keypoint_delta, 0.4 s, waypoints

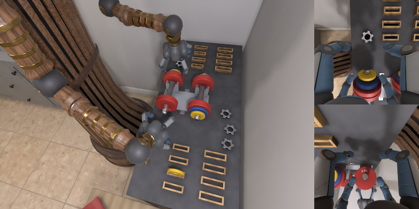R -60 755 359, 18 74 64, -55 -47 69, 108, tips 0 -64 179, 63 0 178, 0 63 178, -64 0 179. L 43 706 730, 7 97 24, 86 -18 48, 136, tips 0 77 179, 77 0 179, 0 -78 179, -78 0 179. Base. Camera 1621, -8 84 54, 100 9 0

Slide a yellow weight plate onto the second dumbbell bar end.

R443460494495512466492527486t500500499i500500500m500501500r499500500 L454460566488519474495493474t500500500i500500500m500501500r500500500
